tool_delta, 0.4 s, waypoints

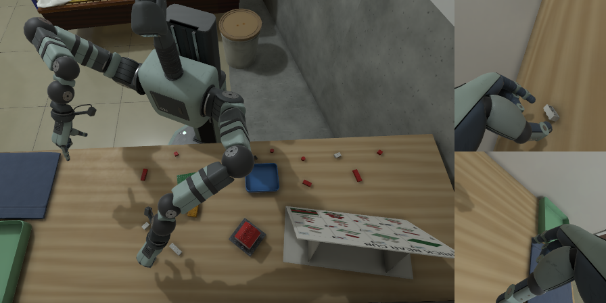R -552 843 422, 0 100 0, -40 0 -92, 61, tips 13 -11 103, 13 89 104, 5 37 62, -9 33 55. L -297 990 83, -3 100 -4, 64 5 77, 22, tips 13 -15 104, 13 -63 106, 6 -36 62, -8 -34 55. Base. Camera 1037, -4 91 42, 100 4 0

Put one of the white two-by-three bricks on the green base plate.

R500500500500500500501t500500500i501500500m500500500r500500500 L485500505500554497499t500500500i500500500m500500500r500500500
